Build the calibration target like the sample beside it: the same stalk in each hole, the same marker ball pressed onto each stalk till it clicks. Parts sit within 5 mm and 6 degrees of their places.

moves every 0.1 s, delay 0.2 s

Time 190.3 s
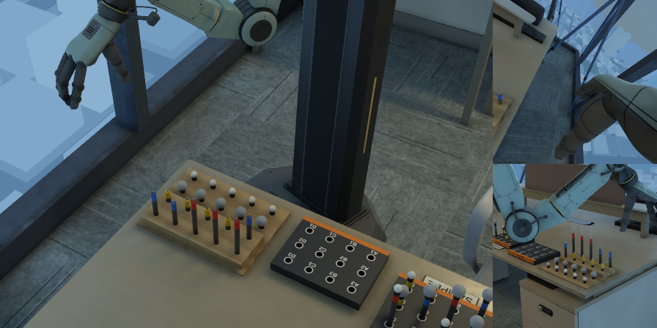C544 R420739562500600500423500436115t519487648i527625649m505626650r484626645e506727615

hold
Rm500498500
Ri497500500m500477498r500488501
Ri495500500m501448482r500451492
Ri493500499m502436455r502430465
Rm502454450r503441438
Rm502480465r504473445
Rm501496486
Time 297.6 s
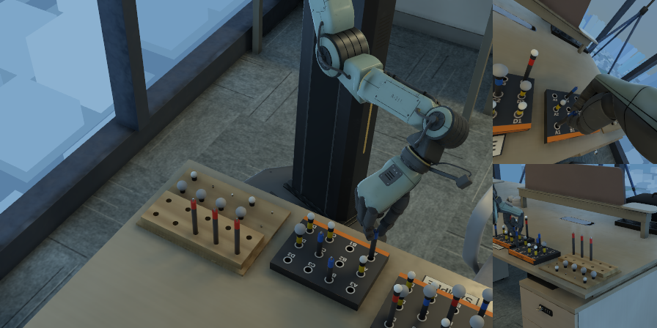C544 R569776489494600497409493458000t520543648i522569650m508554576r486552567e557728582

hold
R500501501
R500502502
R500502501
R500502500
R500503500
R500504500
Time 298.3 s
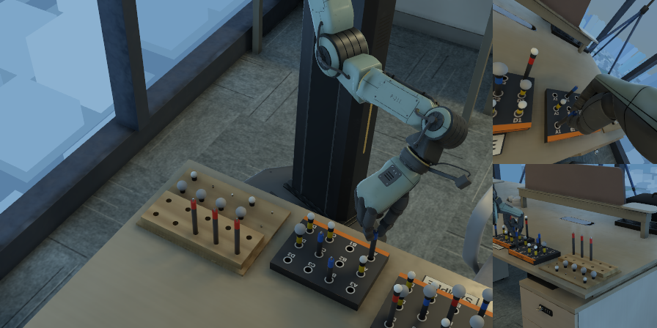C544 R569777489494600497409493458000t520543648i522569650m508554576r486552567e556728582

R500507501
R500509501
R500509500
R500507499
R499504500
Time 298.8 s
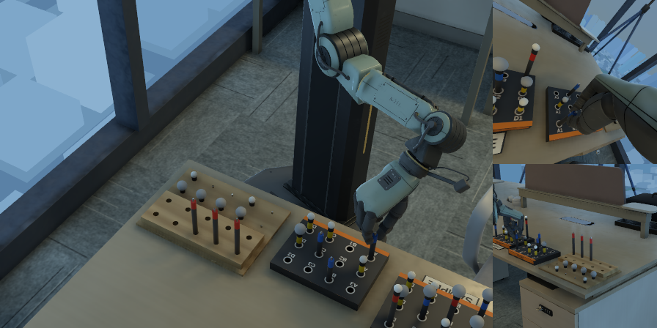C544 R569781489494600497409493458000t520543648i522569650m508554576r486552567e556728583

hold
hold
hold
hold
Rt502506499i501495499
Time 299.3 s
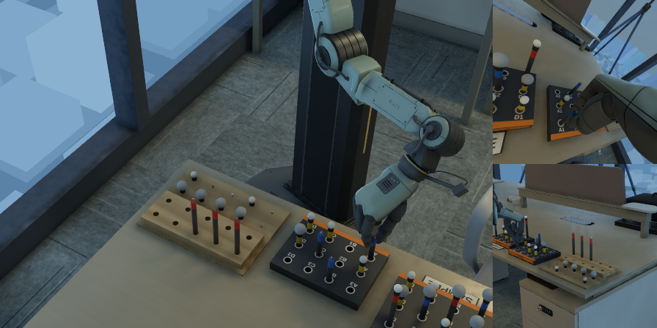C544 R569782489494600497409493458000t520543648i522569650m508554576r486552567e556728583

R500499500t500499500i500499500
Ri500501500
hold
Rt500500499i500501500
Rt500499500i500501500
Rt500495500i499505499m500500501r500500501
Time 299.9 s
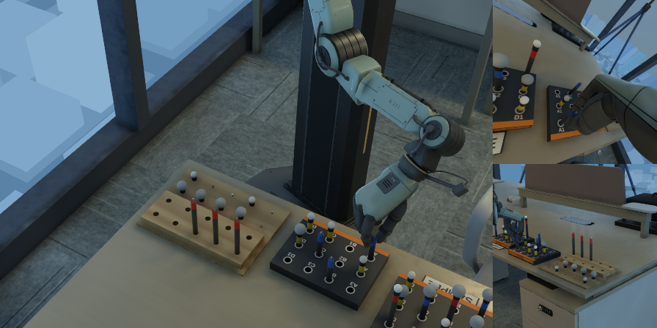C544 R569782489494600497409493458002t520541649i521571651m508554576r486552567e556728583

R500495500t500492500i499509499m500499506r500498505
R500486500500501500500t500490500i498511500m500499505r500499506
R495478503500503500500t500489500i499511500m500499509r500499506
R488474506500505500500t500493500r500499506
R477478511500506500500m500500506r500499505
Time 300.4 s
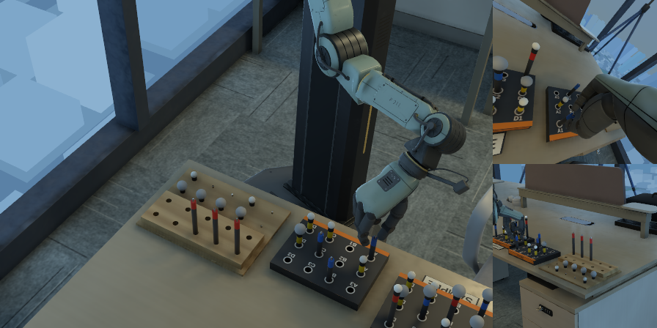C544 R569778489494600497409493459016t519532649i520581650m508553581r486550572e556728583

R465486516500507500500r500498505
R457494520500509500500m500500502r500499503
R455500521500509500500
R455505521501509501500
R455509521501509501500
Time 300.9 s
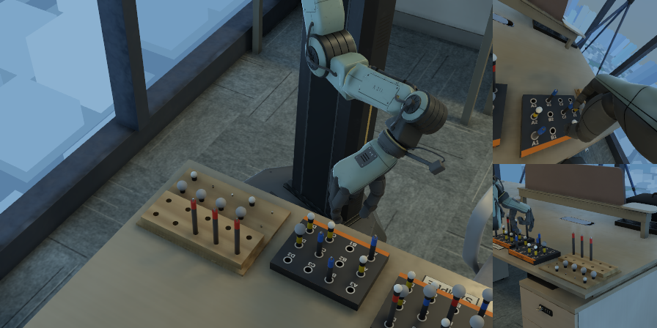C544 R551770497494600497404494472023t519527648i520586650m508552589r487548580e547733590

R455511521500509501500
R455512521500509501500
R456513521500509501500
R457515521500509501500
R458516520500509501500
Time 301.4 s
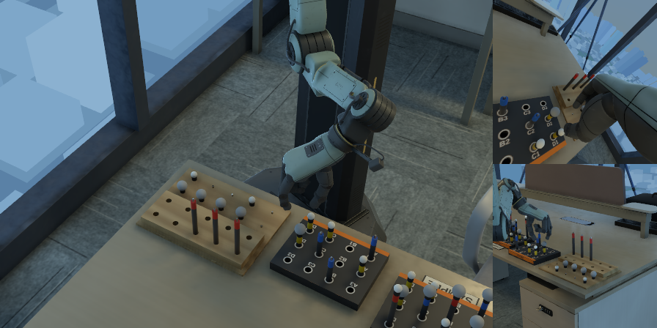C544 R526775510494600499401494489023t519527648i520586650m508552589r487548580e538738601

R458517519500509500500
R462516518500508500500
R468515515500507501500
R478514511500505501500
R488512506
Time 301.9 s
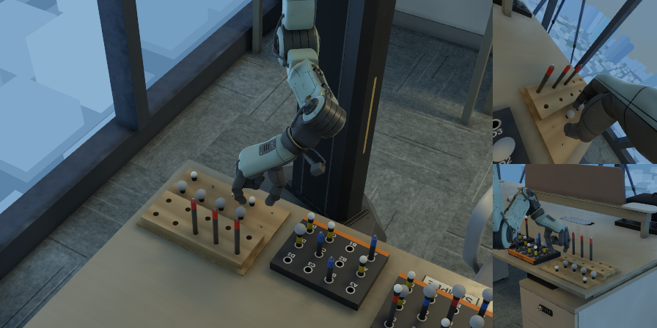C544 R505783520494600500400494504024t519527648i520586650m508552589r487548580e533740608

R495508502501501501500
hold
hold
hold
hold
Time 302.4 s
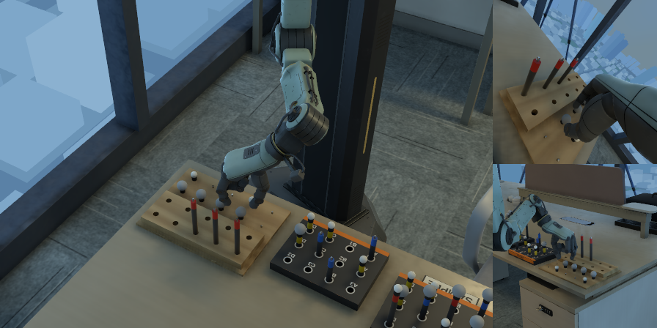C544 R499789523493600501401493509024t519527648i520586650m508552589r487548580e532740610

hold
R500509500t500503500i500497500
R500516500t500505500i500496500
R500515500i500496500
R501510500t500504500i500496500
Rt500503500i500496500
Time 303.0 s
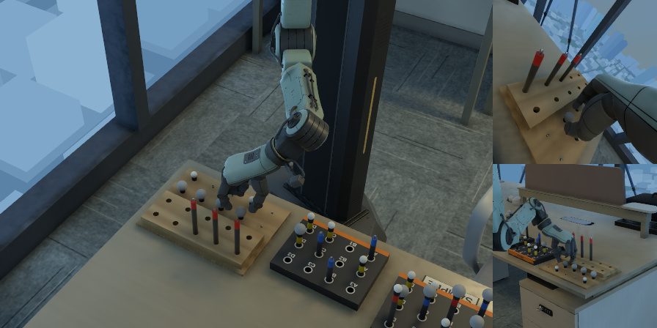C544 R499794523493600501401493509018t519531648i520583650m508552589r487548580e532740610

R500501500t500503500i500496500
Rt500504500i501496500
Rt500504500i501495500
Rt500504500
Rt500504500i500496500
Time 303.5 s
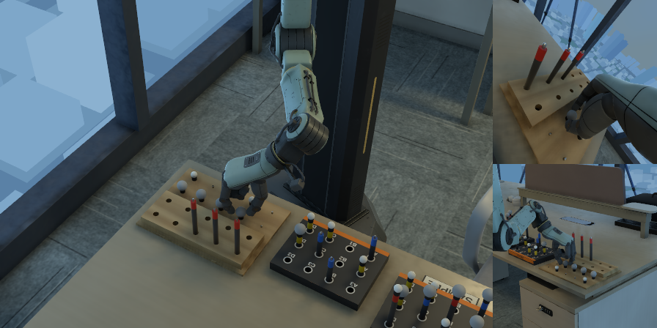C544 R499795523493600501401493509011t520535649i521578650m508552589r487548580e532740610

R500498500t500501499i500498499
R500491500500499500500t500505498i500494498m500500498r500500498
R502483498500497500500t501509497i501491497m500500496r500500496
R510475493500494500500
R519470488500492500500m500500496r500500496
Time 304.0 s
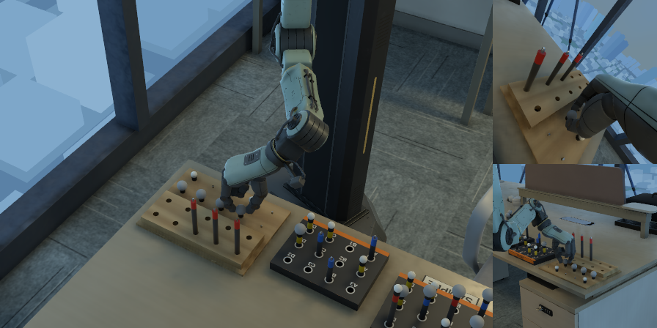C544 R499791522493600501400493507007t519537648i521574650m508552587r487548578e532740610

R527470482500490500500m500500496r500500497
R532473477500488500500m500500496r500500497
R534477475500488500500m500500496r500501497
R535480474500488500500
R537483474500488499500m500500496r500501497
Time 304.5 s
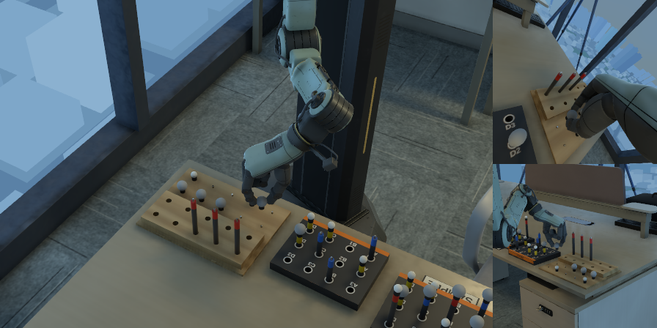C544 R514775512493600499401493487007t519537648i521574650m509552581r487549572e535739604

R538486473500489499500
R537489474500489500500m500501497r500501497
R534491475499489500500
R529496479499491499500
R523502484500493499500m500501499r500501499
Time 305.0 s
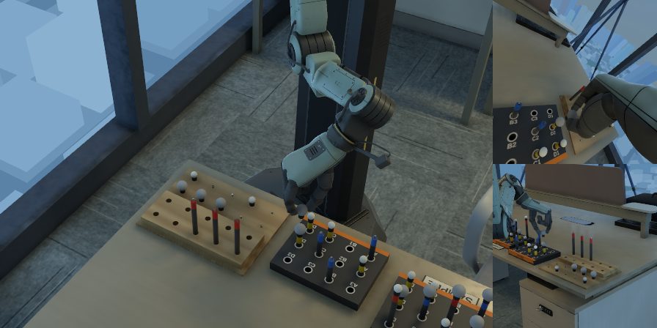C544 R535768497492600498407492465007t519537648i521574650m509553576r487550568e542735593

R513507491500495499500
R505509497
R501506500499499499500
R500502500
hold
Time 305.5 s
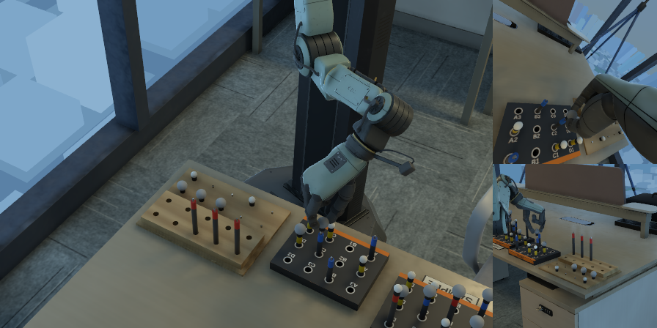C544 R542771492494600497409493458008t519537648i521574650m509554575r486551567e544734590

R499500500
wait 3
R499500500
R499501500
R499503500
R500504500
R500504500
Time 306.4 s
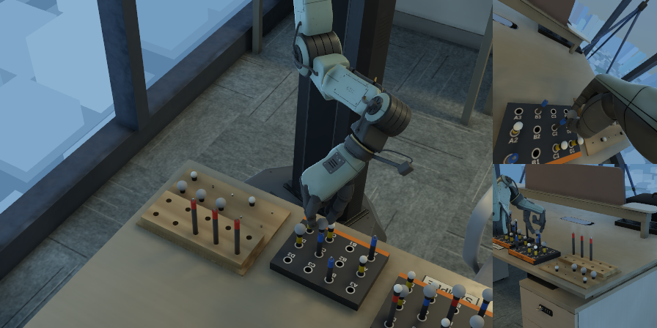C544 R541771492494600497409493458008t519537648i521574650m509554575r486551567e544734591

R500505500
hold
hold
hold
R500500501t501504499i501496499
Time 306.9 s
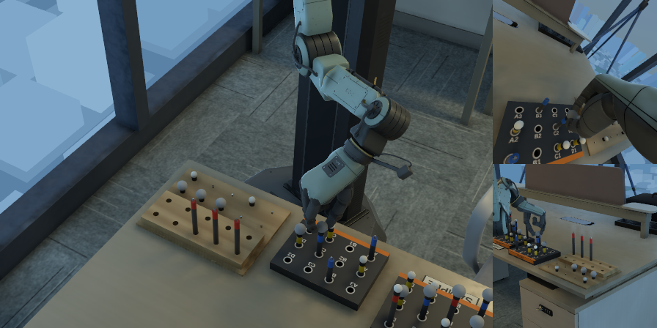C544 R541773492494600497409493458008t519537648i521574650m509554575r486551567e544734591

R500501501t501500500i500499500
R500501500t500499500i500501500
hold
Rt500499500i500501500
R500499500
R500493500i500501500
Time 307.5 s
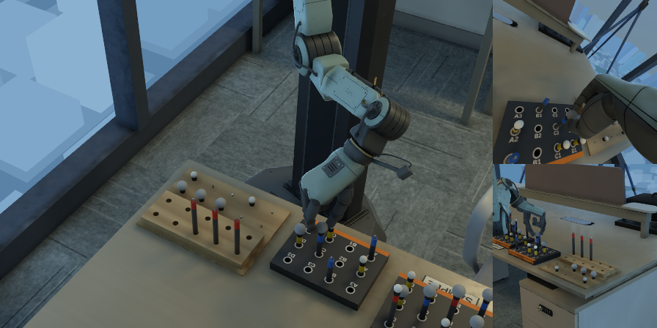C544 R541774492494600497409493458011t520536648i521576650m509554575r486551567e544734591

R500488500
R500486500
R500487501t500499500i500501500m500499506r500498505
R500492501i500502500m500499507r500499506
Rt500498500r500499506
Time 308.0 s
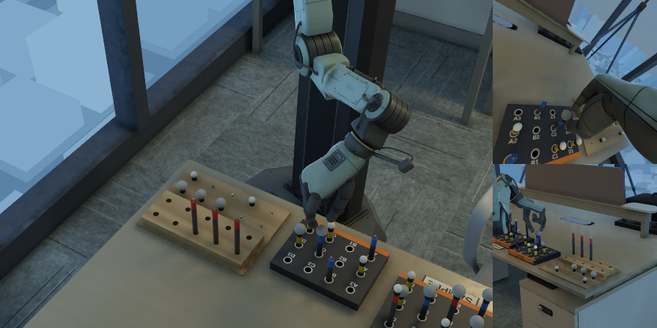C544 R541768492494600497409493458011t520535648i521577650m509554577r487551568e544734590

Ri499501500m500497506r500499507
Rm499498505
Rm499499504r500499504
R500500500t500502500i500498500m499502504r500500502
R500501500t500503500i500496500
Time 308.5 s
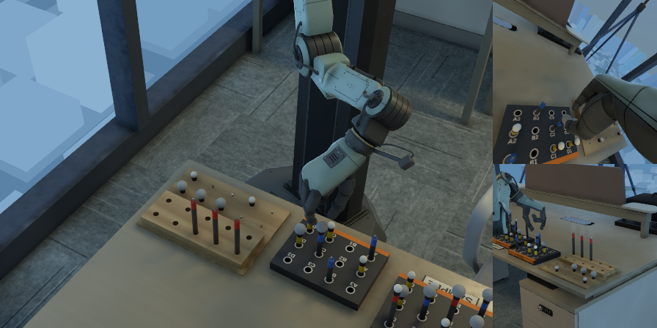C544 R541768492494600497409493458013t519533648i520579650m508551586r487549578e544734590

Rr500500501
R500501500t500503500i501496500
Ri501496500
Rt500502500i501496500
R500500500t500502500i500496500
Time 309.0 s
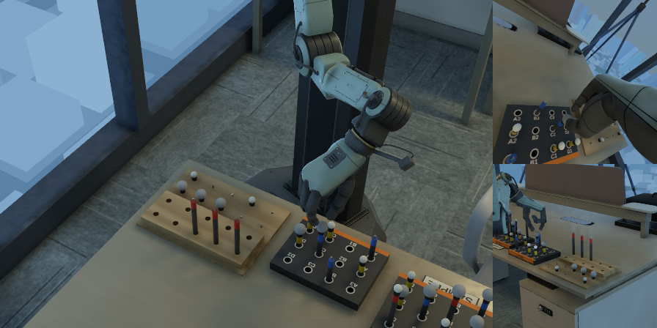C544 R541768492494600497409493458007t520537648i521574650m508553589r487549580e544734590

Rt500503500i500496500
Ri500496500
Rt499503500i500496500
R500500500t499503500i500496500
Ri501495500
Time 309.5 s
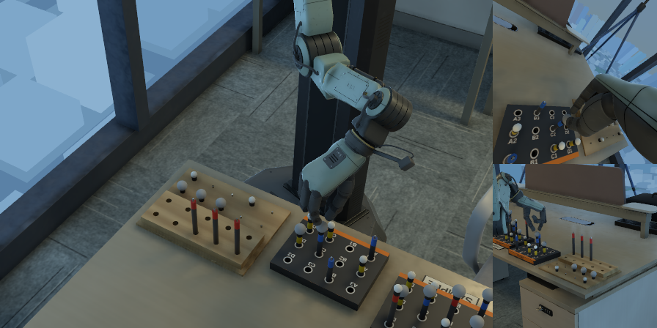C544 R541768492494600497409493458001t520541648i522568650m508553589r487549580e544734590

Rt500503501i500495500
Rt500503501i500497500
R500504500t500504500i500498500
R500509501t500506500
R499513502t501505499i501496499
